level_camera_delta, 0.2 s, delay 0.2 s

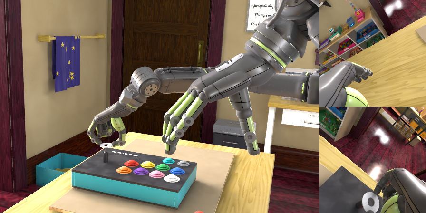R -135 354 990, 0 100 -1, -97 1 26, 19, tips 17 23 107, 17 70 108, 6 45 64, -10 42 58, -22 41 52. L 84 169 500, 0 100 0, 100 0 -8, 96, tips 15 12 123, 21 -106 124, 4 -106 125, -13 -107 122, -28 -104 102. Base. Camera 461, 1 23 97, 100 -5 0

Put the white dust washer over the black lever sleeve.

R499502494499499500485t500504499i500496499m500500500r500500500l501499501 L500500500 B500500500
